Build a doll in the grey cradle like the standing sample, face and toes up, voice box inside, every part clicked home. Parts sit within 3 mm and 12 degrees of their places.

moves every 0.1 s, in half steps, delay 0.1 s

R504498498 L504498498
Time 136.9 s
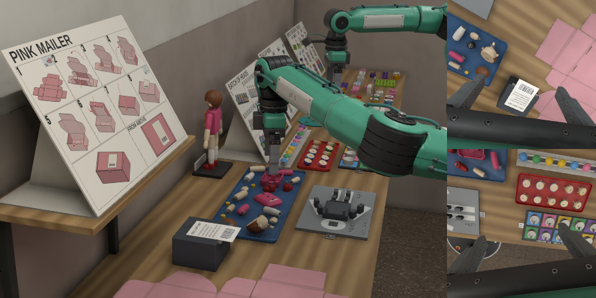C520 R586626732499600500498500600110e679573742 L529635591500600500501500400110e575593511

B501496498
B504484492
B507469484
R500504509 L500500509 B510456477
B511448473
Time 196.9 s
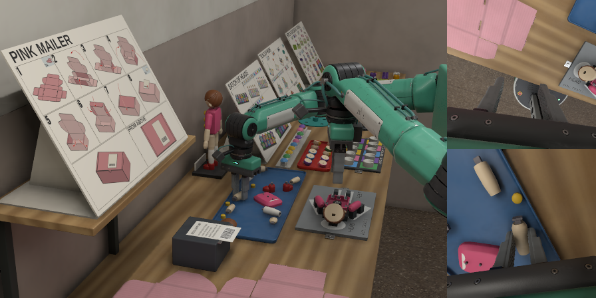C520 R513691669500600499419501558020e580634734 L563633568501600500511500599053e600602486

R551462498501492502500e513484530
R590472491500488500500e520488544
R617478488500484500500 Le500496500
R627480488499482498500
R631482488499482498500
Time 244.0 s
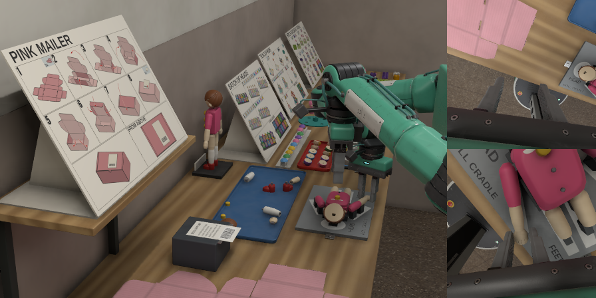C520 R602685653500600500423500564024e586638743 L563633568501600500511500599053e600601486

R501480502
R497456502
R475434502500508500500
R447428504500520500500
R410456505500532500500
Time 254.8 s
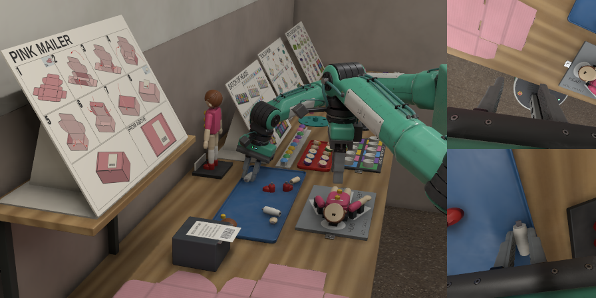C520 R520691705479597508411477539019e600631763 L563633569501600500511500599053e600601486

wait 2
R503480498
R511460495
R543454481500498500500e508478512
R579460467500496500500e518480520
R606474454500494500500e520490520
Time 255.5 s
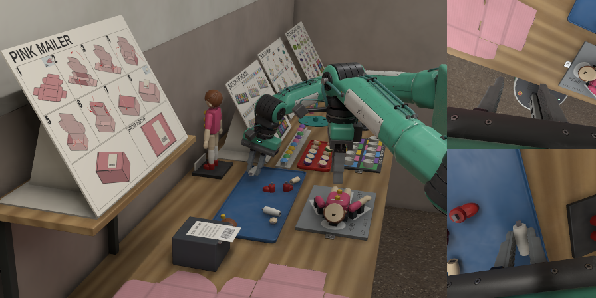C520 R528683701478597507410477538019e602627766 L563633569501600500511500599053e600601486

R621488447502494499500e519502518
R627498445501494497500e515508512
R626496444499492498500e509504506
R627496445499492498500e503506501
R627496445500494500500e493508493
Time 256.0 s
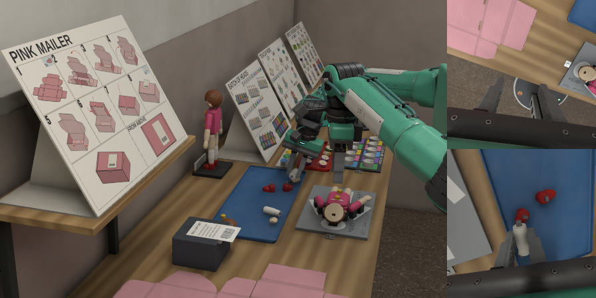C520 R560681687477597506408476532019e606628769 L563633569501600500511500599053e600601486

R621496447500494500500
R610498452501494497500
R580508464501496497500
R546516479
R521514491500498500500
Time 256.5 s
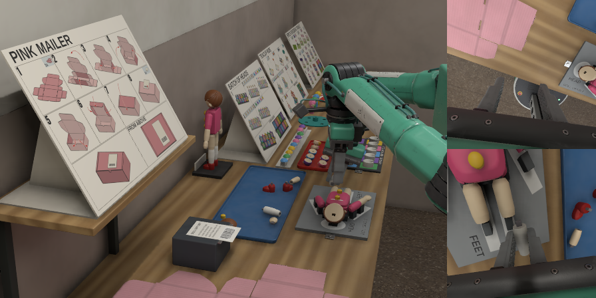C520 R583683676477597506407477528019e602631765 L563633568501600500511500599053e600601486

hold
hold
R503498501
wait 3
R500502500
R501506497
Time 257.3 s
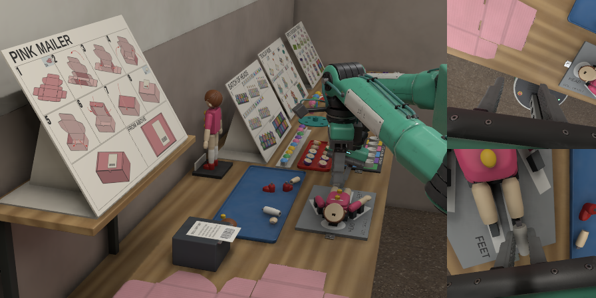C520 R584684675477597506407477527019e602632764 L563633569501600500511500599053e600601486

R499504496
R500500493
R501498490
R500500488
R497500485
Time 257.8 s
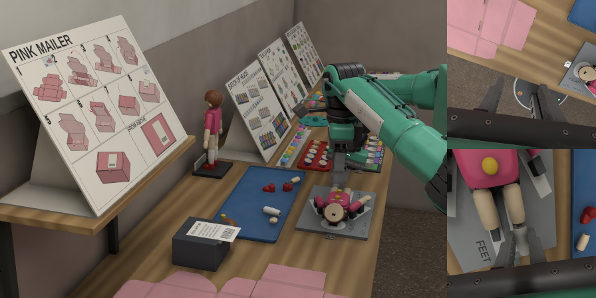C520 R583684673477597506407477527019e600633762 L563633569501600500511500599053e600601486

R497500485
R497502485
R496502483
R496502483
hold
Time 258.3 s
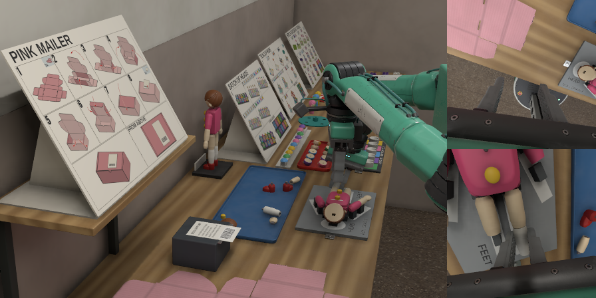C520 R583684672478597508407477528019e597633759 L564633569500600500511500599053e600601487

hold
R495502482
R495504477
hold
R495502477
hold
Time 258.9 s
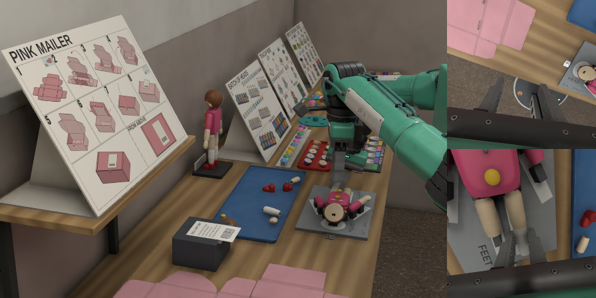C520 R583685672478597508407477528019e596633758 L564633570501600500511500599053e600601487

hold
R497502485
R499500491496500501500
R503500498498502501500
R504498502498502501500
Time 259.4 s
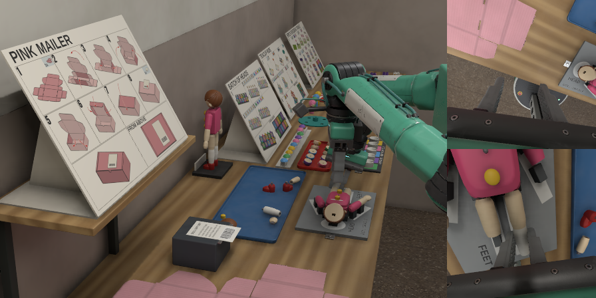C520 R583685672479597509407477528019e596633759 L563633569501600500511500599053e600601486

R504498502
R504498502500500500510
R504498502500500500505
hold
hold
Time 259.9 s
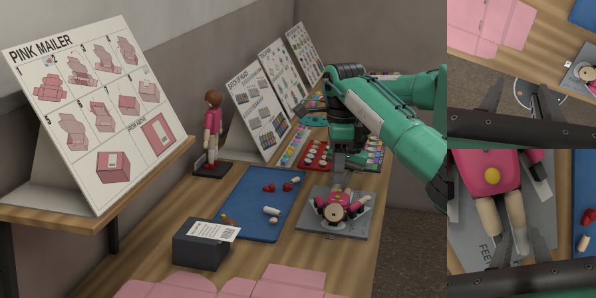C520 R583684672478597508407477529024e597633760 L563633568501600500511500599053e600601486

hold
hold
R500482500
R497464502497502502500e501474509
R473456513480512506500
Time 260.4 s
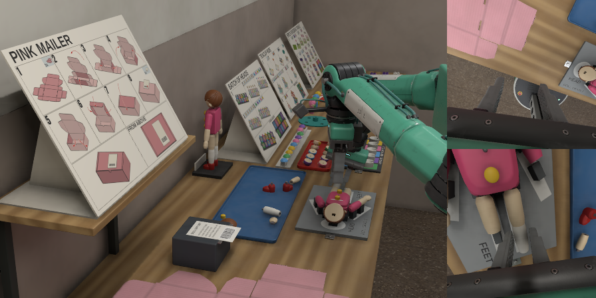C520 R583681672478597508407477529024e597631760 L563633569501600500511500599053e600601486

R445464526460522512500
R421494540439530516500
R406524550428534521500
R401538553427536524500
R408534549433532522506
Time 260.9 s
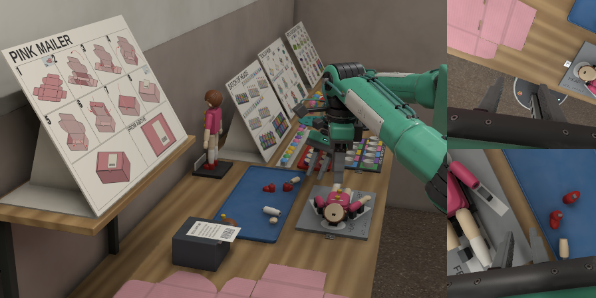C520 R562681682461586467422488562024e628636782 L563633569501600500511500599053e600601486

R429526537449524517500
R454516525467518512500
R477508513483510507500
hold
hold
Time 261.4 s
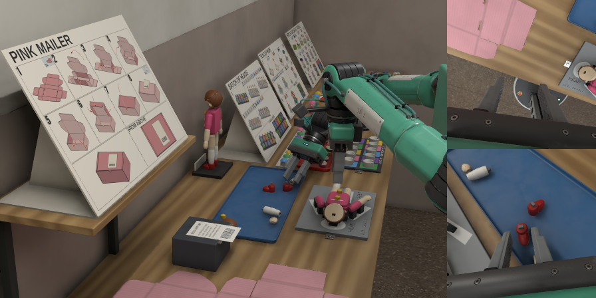C520 R551685689448570452432500573030e639639785 L563633569501600500511500599053e600601486

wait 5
R503498498
hold
hold
hold
R494508494e487502494
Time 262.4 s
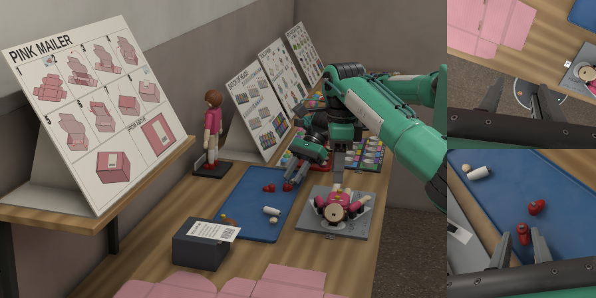C520 R551685688448570452432500573030e639639785 L563633569501600500511500599053e600601486

R486520490e479510490
R481524486e474516486
R486520485500502500500
R492510491
hold
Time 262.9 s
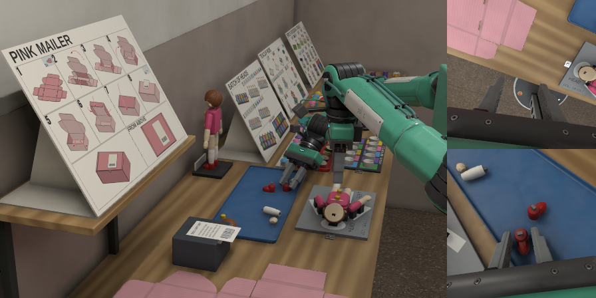C520 R547690685448571452432500574030e634642783 L563633569501600500511500599053e600601486

hold
R503498501501500502470
hold
R502498499500500500500
hold
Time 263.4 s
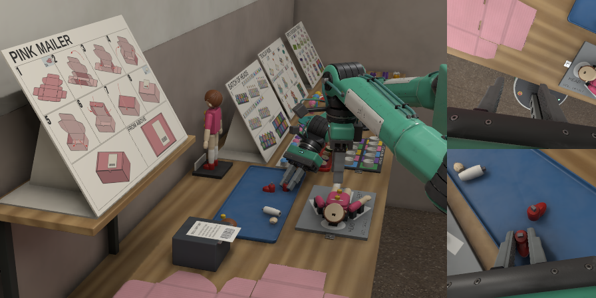C520 R547690685447571453433499574019e634642783 L563633569501600500511500599053e600601486

hold
hold
R504482499503498498500
R512468500510496493500
R537468497533490481500
R564476496556482465500
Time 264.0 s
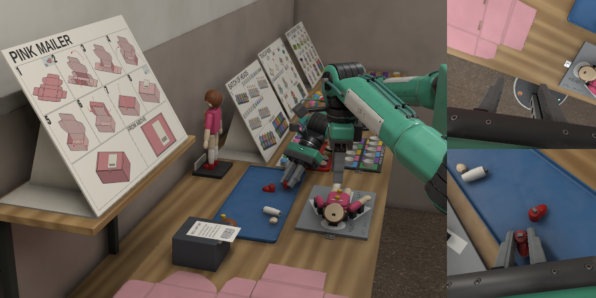C520 R549686685451575456431498572019e631639782 L563633569501600500511500599053e600601486

R580482498571478455500
R582484501576476452500e377458433
R583482503578476451500e371454417
R582478504578476451500e372438404
R582474504578476451500e376408388
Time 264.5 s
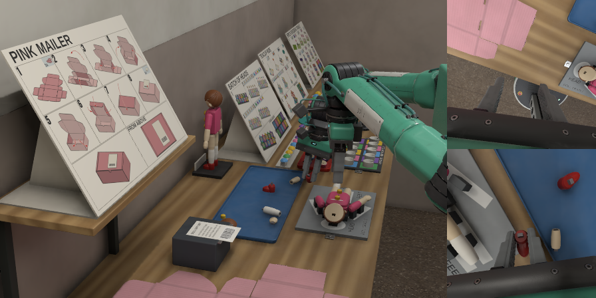C520 R569682685492599507415489552019e601627765 L563633569501600500511500599053e600601486

R579472503577476454500e388382373 Le497502502
R573482505572478457500e404388362
R563500504563482461500e424416363
R540520502540490474500e452450398
R517530503e476474439
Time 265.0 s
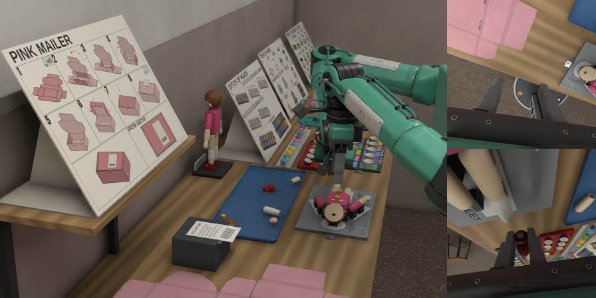C520 R587679685519574565404499530019e579604733 L563633568501600500511500599053e600601486

R505524504502500499500e492488477
Re497496492
hold
R503498501500500500500
hold
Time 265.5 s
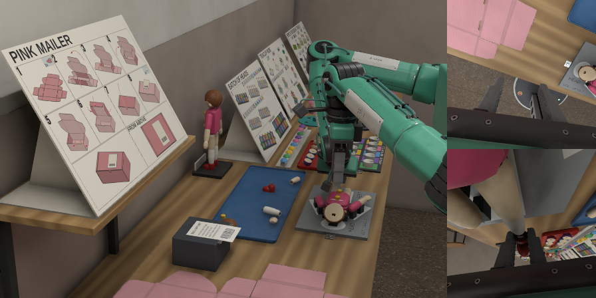C520 R588683685521571567404500529019e578602730 L563633568501600500511500599053e600601486

hold
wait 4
R502498503
hold
hold
R501500502
